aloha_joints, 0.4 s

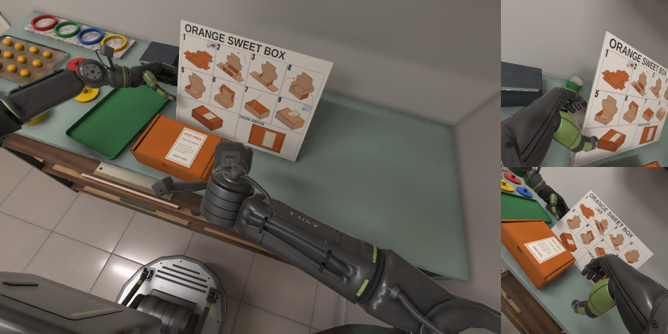R joints 122 59 -112 139 60 -63 75, 415 -155 1014, 14 4 -99, 96 25 15, 52, tips 15 13 125, 21 81 125, 4 80 125, -12 81 122, -28 83 109. L joints 70 37 -72 67 117 -31 24, 662 89 966, -2 -88 -47, -100 2 1, 64, tips 15 -7 124, 21 -86 126, 4 -86 125, -13 -87 122, -28 -89 109. Torso joints 382. Base. Camera 184 -249 1510, 46 7 -89, 28 -96 6
[1.229, 0.639, -1.261, 1.175, 2.050, -0.532, 0.414, 0.67, 0.015, -0.007, 0.124, 0.021, -0.086, 0.126, 0.004, -0.086, 0.125, -0.013, -0.087, 0.122, -0.028, -0.089, 0.109, 2.124, 1.026, -1.958, 2.422, 1.052, -1.108, 1.311, 0.54, 0.015, 0.013, 0.125, 0.021, 0.081, 0.125, 0.004, 0.080, 0.125, -0.012, 0.081, 0.122, -0.028, 0.083, 0.109, 0.382, 0.000, 0.000, 0.000]

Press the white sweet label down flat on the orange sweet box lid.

[1.248, 0.667, -1.322, 1.242, 2.048, -0.478, 0.459, 0.67, 0.014, -0.007, 0.125, 0.021, -0.086, 0.126, 0.004, -0.086, 0.125, -0.013, -0.086, 0.122, -0.028, -0.089, 0.110, 2.126, 1.027, -1.957, 2.421, 1.056, -1.109, 1.309, 0.55, 0.015, 0.013, 0.125, 0.021, 0.081, 0.125, 0.004, 0.080, 0.125, -0.012, 0.081, 0.121, -0.028, 0.083, 0.109, 0.381, 0.000, 0.000, 0.000]
